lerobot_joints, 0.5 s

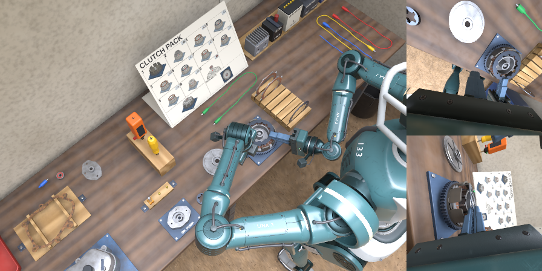R joints 70 10 -126 120 -23 -96 23, 381 49 81, 90 38 -23, 21 9 97, 2. L joints 99 59 -104 121 98 -74 78, 382 192 144, -2 -20 -98, 32 -93 18, 0. Torso joints 406. Base. Camera 82 597 1328, 34 -27 -90, -68 -74 -4
{"right_j1.pos": 70.3, "right_j2.pos": 10.0, "right_j3.pos": -126.1, "right_j4.pos": 120.3, "right_j5.pos": -22.8, "right_j6.pos": -95.6, "right_j7.pos": 22.7, "right_grip.pos": 2, "left_j1.pos": 99.5, "left_j2.pos": 58.7, "left_j3.pos": -103.6, "left_j4.pos": 120.5, "left_j5.pos": 98.4, "left_j6.pos": -73.6, "left_j7.pos": 78.3, "left_grip.pos": 0, "t1.pos": 405.7, "forward.pos": 0.0, "left.pos": 0.0, "turn_left.pos": 0.0}

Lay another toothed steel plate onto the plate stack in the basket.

{"right_j1.pos": 68.4, "right_j2.pos": 10.8, "right_j3.pos": -125.5, "right_j4.pos": 119.3, "right_j5.pos": -24.4, "right_j6.pos": -94.6, "right_j7.pos": 21.8, "right_grip.pos": 0, "left_j1.pos": 99.5, "left_j2.pos": 58.7, "left_j3.pos": -103.6, "left_j4.pos": 120.5, "left_j5.pos": 98.4, "left_j6.pos": -73.6, "left_j7.pos": 78.3, "left_grip.pos": 0, "t1.pos": 405.6, "forward.pos": 0.0, "left.pos": 0.0, "turn_left.pos": 0.0}
